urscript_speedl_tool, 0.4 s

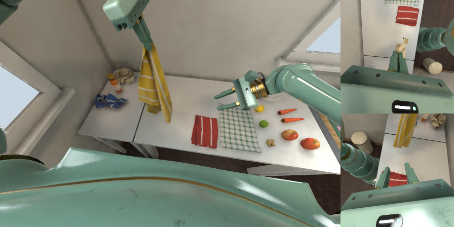R 202 384 274, -70 71 9, -12 -24 96, 40. L -65 190 351, 32 94 5, -28 15 -95, 3. Base. Head 8 60. Camera 702, 0 87 50, 100 0 0

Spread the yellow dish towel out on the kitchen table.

speedl(in_tool([0.051, 0.018, -0.056, 0.00, 0.00, 0.00]), a=5) # right
rq_move(162) # right
speedl(in_tool([0.022, -0.013, -0.072, 0.00, 0.00, 0.00]), a=5) # left
rq_move(255) # left
set_base([0.000, 0.000, 0.000])
set_head([0.00, 0.00])
